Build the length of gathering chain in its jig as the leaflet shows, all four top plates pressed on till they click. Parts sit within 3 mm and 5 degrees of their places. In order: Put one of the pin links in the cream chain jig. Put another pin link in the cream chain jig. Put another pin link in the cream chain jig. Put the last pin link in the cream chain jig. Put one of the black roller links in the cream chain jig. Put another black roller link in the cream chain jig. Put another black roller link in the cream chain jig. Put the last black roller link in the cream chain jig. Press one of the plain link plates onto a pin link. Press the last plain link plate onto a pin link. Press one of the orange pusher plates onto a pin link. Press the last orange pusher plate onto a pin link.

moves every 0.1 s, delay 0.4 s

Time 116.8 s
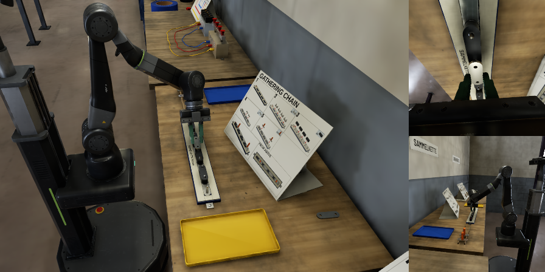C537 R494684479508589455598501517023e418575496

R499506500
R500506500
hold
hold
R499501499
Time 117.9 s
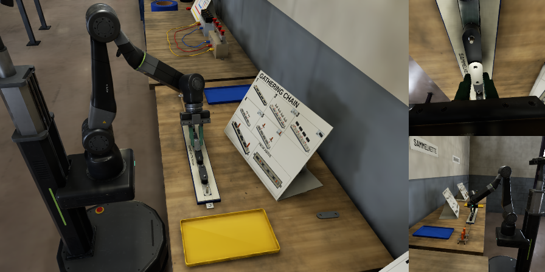C537 R494686479508589455598500518023e419576497

R499500500
R499501500500499500515
R500501500500499500513
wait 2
R499498500
R499492500
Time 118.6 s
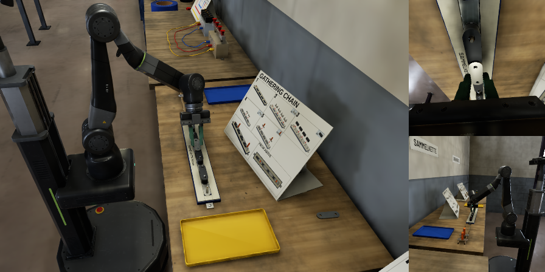C537 R494686479508589455598501518023e420576497

R499485500
R499480500
R499476500
R500476500
R500479500
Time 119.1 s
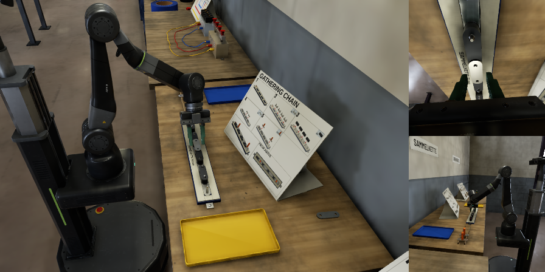C537 R494684479508589455598501518036e417575496

R500488500
hold
hold
R499500499
hold
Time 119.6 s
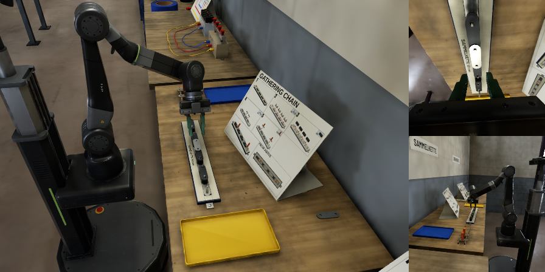C537 R494672479508589455598500518036e411574494

hold
B500497500
B500489500
B501477500
R500500498 B501465500
B501454501
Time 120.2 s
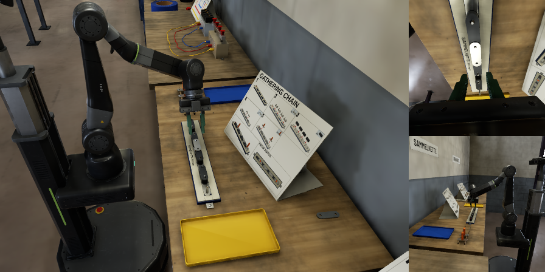C537 R494672479508589455598501518036e411574494

B501446501
B502441500
B502438500
B502437501
B501439501
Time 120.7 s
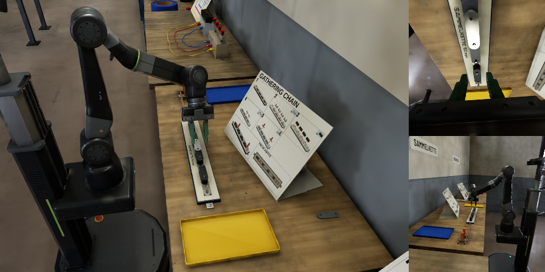C537 R498672459508589455598501519036e415574473

B501443500
B501449500
B501457501
B501467501
B501479500
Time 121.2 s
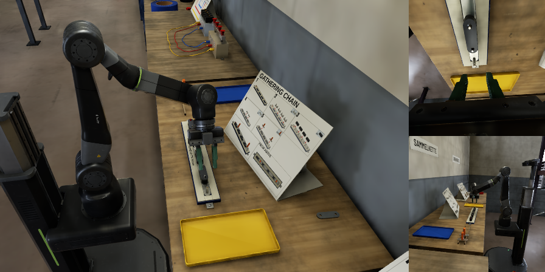C537 R505672425508589455598501519036e422574440

B500491500
hold
hold
hold
hold
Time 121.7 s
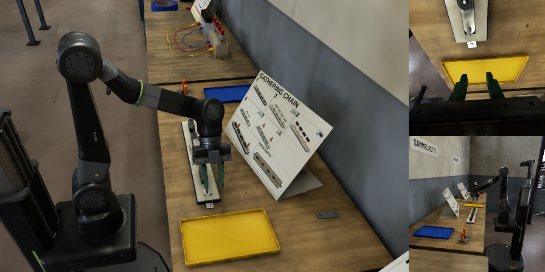C537 R508672410508589455598501519036e425574425

R502492500
R505485500500498500503
R516481499500493499500
R527481498500489499500
R535485498499485499500
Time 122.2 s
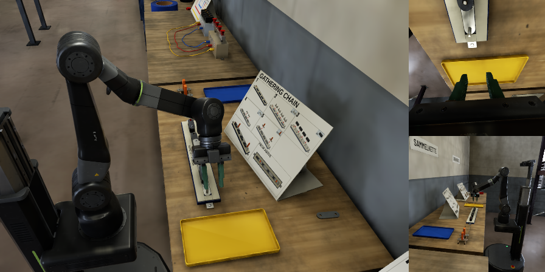C537 R508671411508589455598501519036e425574425

R539491498499482499500
R541495498499481500500
R541497497499481499500
R540499497499481499500
R539500497499482499500
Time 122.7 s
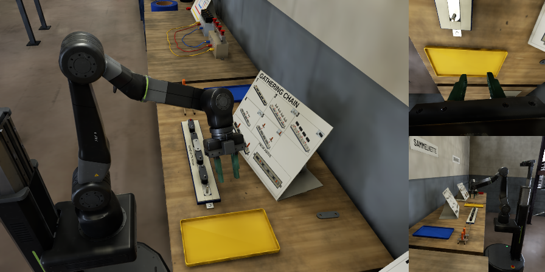C537 R524662410519588458591500541039e429574426

R539502498499482499500
R539503498500481499500
R540503498500481499500
R540504498500481498500
R539505498500481498500
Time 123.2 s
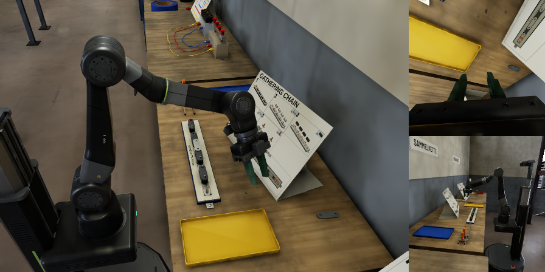C537 R546662409533588466571501570039e441577426

R539506498499481499500
R539507498499481499500
R539508498500481498500
R539509498500482498500
R539512498500482499500
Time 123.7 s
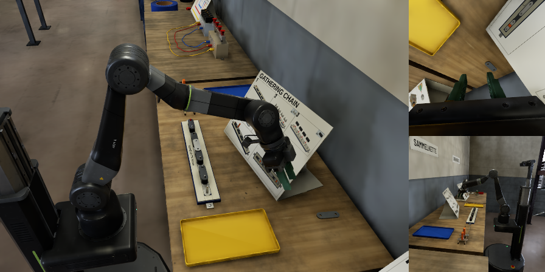C537 R569665408545587480541500591039e456583425

R539517498500481499500
R537521498500481499500
R530526498500485499500
R522529499500489499500
R511525500500494499500
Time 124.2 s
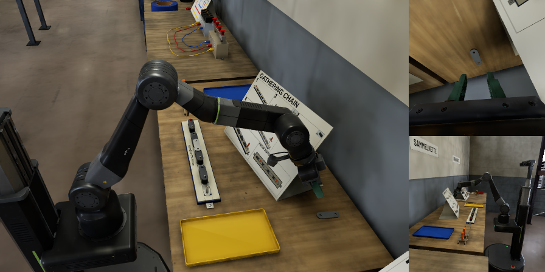C537 R591672407550586497507500600039e474594422

R503518500
R500508501
R499502501
hold
hold
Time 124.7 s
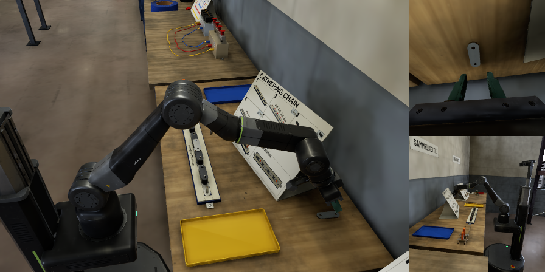C537 R602686406551586506489500599039e486604420

hold
hold
hold
R498499501
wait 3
R498504499
R497510498
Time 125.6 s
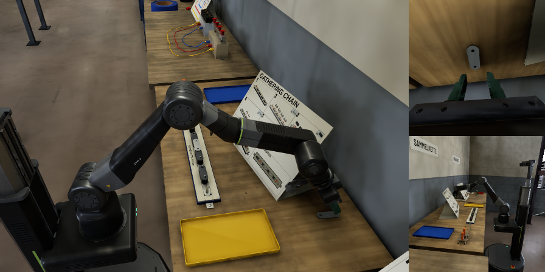C537 R602687406551586506489500599039e486604420

R497515497
R497517498
R497515499
R498510500
R499505500
hold
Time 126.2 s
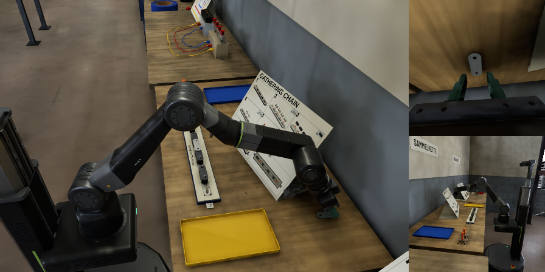C537 R601693405551586506489500599039e488605419

hold
R499500501500500500461
hold
hold
hold
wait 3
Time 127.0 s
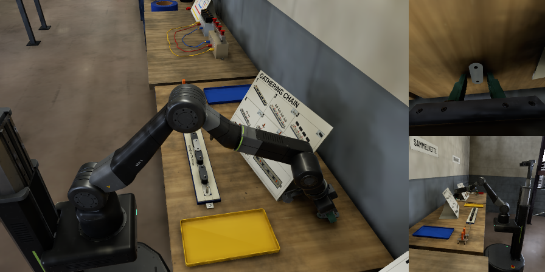C537 R601696405551586506489500599039e488606419

hold
R499492500
R499483500
R496471501500499499500
R490463502499496499500
R479460504499492500500
R469460506500488500500
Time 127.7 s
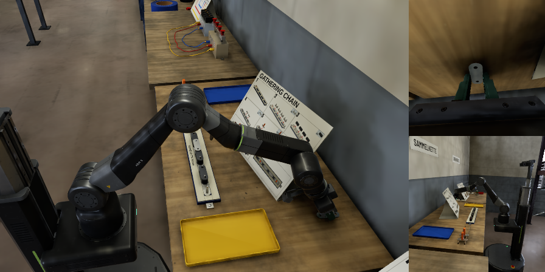C537 R601694405551586506489500599023e487605419

R462465508500484500500
R458472511500482501500
R458481514500482501500
R458487517500482501500
R458492520500481501500
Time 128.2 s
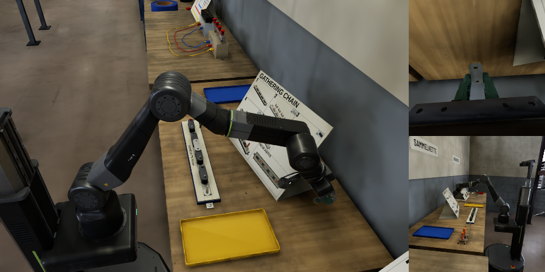C537 R590675407551585512475501597023e472592418

R459495521501481500500
R459497522501481500500
R459498522500481501500
R460500523500481501500
R460501524500481501500
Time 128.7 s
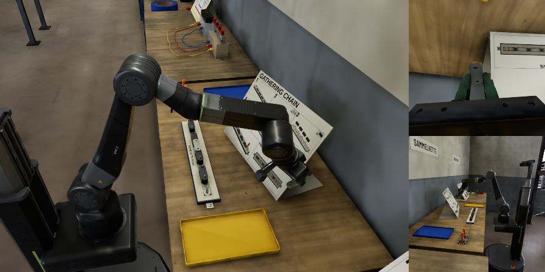C537 R568667416543586529443501582023e456583418

R460502524500482500500
R460502523500482500500
R460502523500481501500
R461503524500481501500
R461503524500481500500
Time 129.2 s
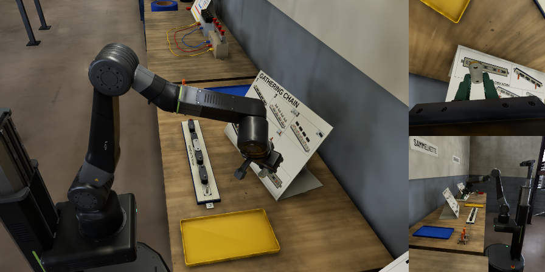C537 R546666428530586542418501558023e443578420

R460503524500482500500
R460503523500482500500
R461504523500481501500
R462505524500481501500
R462507523500482500500
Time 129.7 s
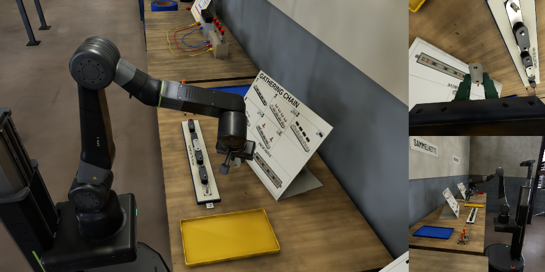C537 R524668441514586549403501526023e432575422

R466512520500485500500
R472516516500487501500
R483516510500492501500
R493514504501497500500
R498509501
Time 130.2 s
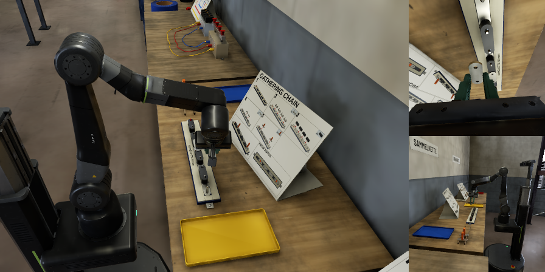C537 R503672454496586551400501491023e425574423

R500503499500500500500
hold
R500499500
R500500500
R501507499
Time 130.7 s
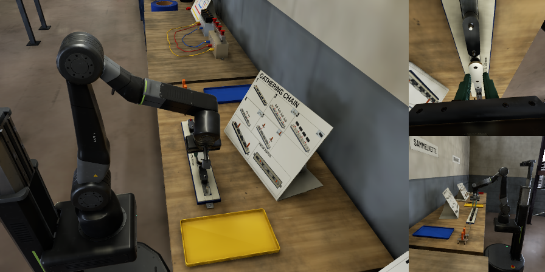C537 R497679458490586551402500481023e427574424

R501513498500501500500
R501511498
R500506499
R500504500
R499504500
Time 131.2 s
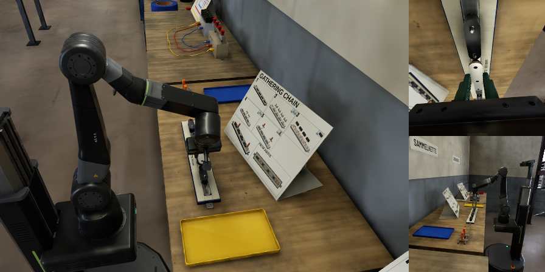C537 R498682458491586551402500482023e429574425

R499504500
R500505500
R500506500
R499507500
hold
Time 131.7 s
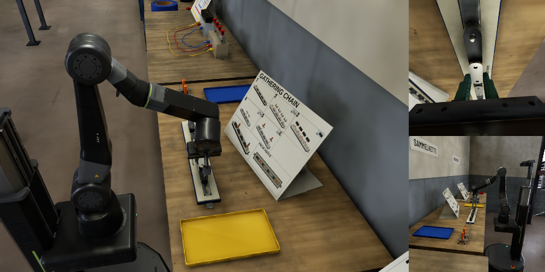C537 R498685457491586550402500482023e431575425

hold
R499501500
R499497500499500500500
R499496500
R500496500
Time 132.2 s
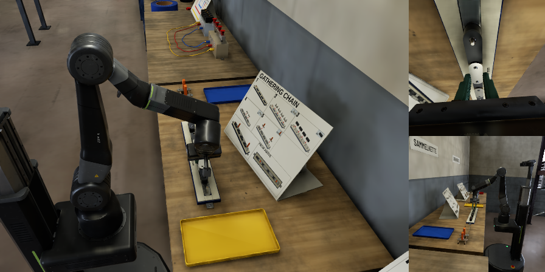C537 R498686457491586551402500482023e432575425

hold
hold
R499500500
R499501499500500500514
R500501499500500500513
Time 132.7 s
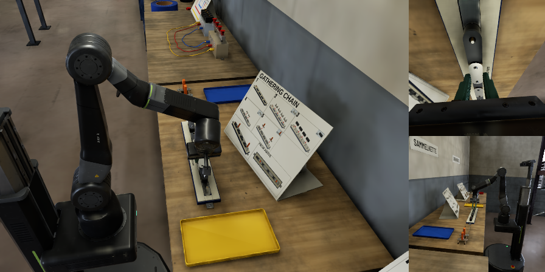C537 R498685457491586550402500482023e431575425

hold
hold
R499499500
hold
R499500500
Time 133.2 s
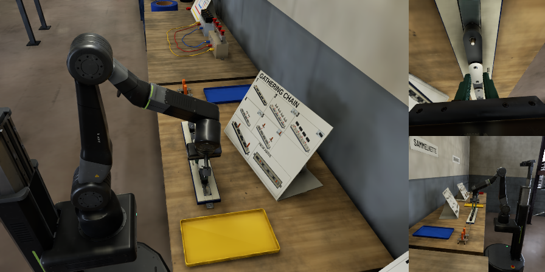C537 R498686457491586550402500482037e432575425

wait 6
R500500499
hold
hold
hold
R499493500
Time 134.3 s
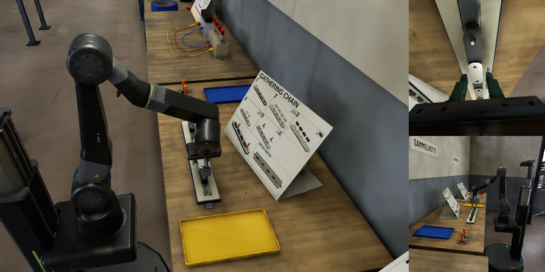C537 R498686457491586550402500482036e432575425

R499485503
R497480513
R495480526
R493483539
R492488548
R492492552
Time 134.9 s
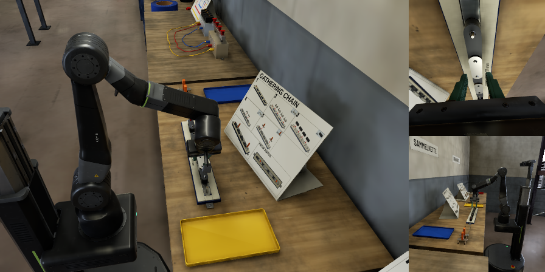C537 R497681460491586550402500482036e428574425

R492493552
R492493552
R491494552
R491495552
R492495552
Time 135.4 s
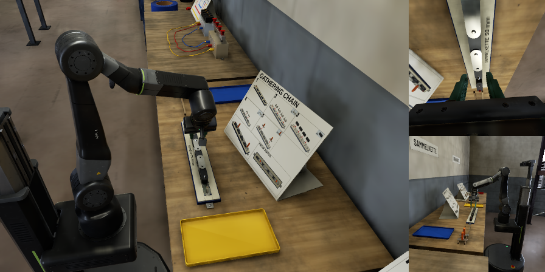C537 R493674485491586549402500482036e424574428

R492495552
R492495551
R491496551
R492496552
R492496552
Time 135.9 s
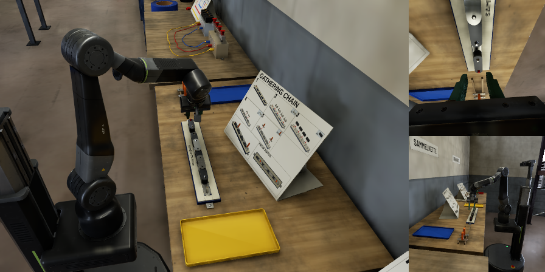C537 R489671514491587549402500482036e427575438

R492497551500501500500
R491497551
R491497551
R491498551
R492498551
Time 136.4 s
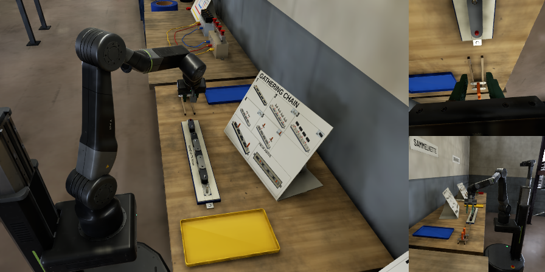C537 R484670543491587549402500483036e431580452

R492498551
R492499549
R492503544
R494507536
R496510522
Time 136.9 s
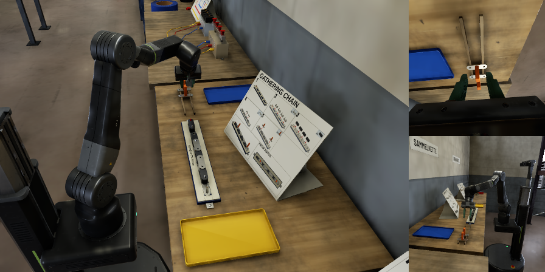C537 R480669572491587549401500483036e434588471

R498510510
R499505502
hold
hold
R500499499
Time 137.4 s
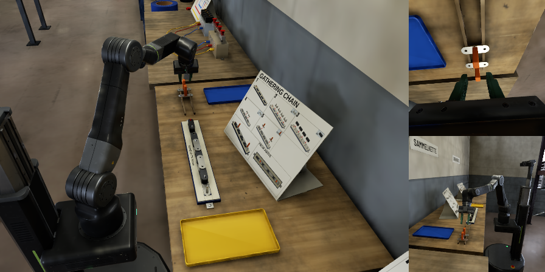C537 R477673589491587549401500483036e435597483

hold
hold
hold
R500499498
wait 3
R499505499
R499511498
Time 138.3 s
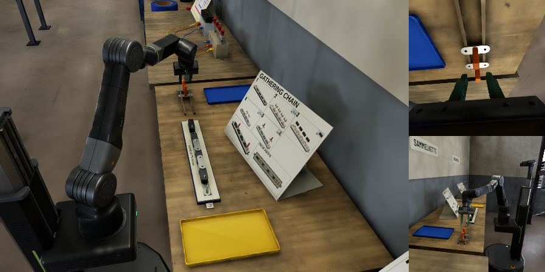C537 R477674589491587549401500483036e435597483

R499515498
R499515499
R499515499
R500514499
R500512498
R500510499
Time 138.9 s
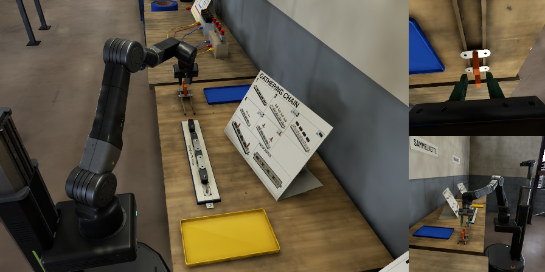C537 R477679589491587549401500483036e436598485

R499505499
R499501499
hold
R500499499501500500464
hold
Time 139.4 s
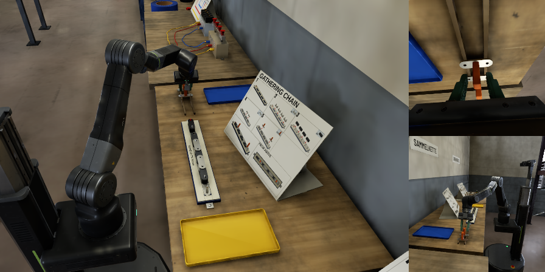C537 R477686589491587549401500483036e437599486

hold
hold
hold
hold
hold
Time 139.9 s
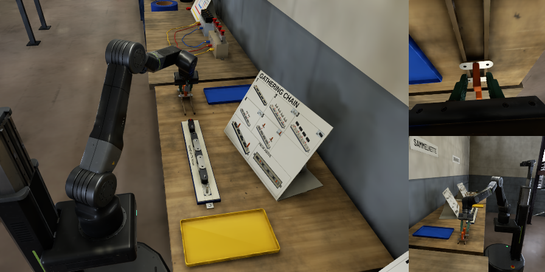C537 R477686589491586550401500483017e437599486

hold
R499492499
R499484498500501500500
R500477492500504499500
R502473485500507499500
R503477475500512500500
R504484469500516500500
R505489466500518500500
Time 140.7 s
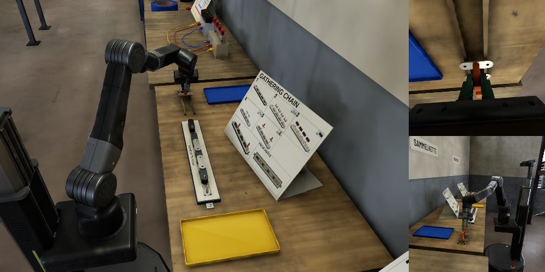C537 R477682588492586550401500484013e435597484

R505492466500518500500
R505494466500518500500
R504494466500518500500
R504494466500518500500
R505495466500518500500
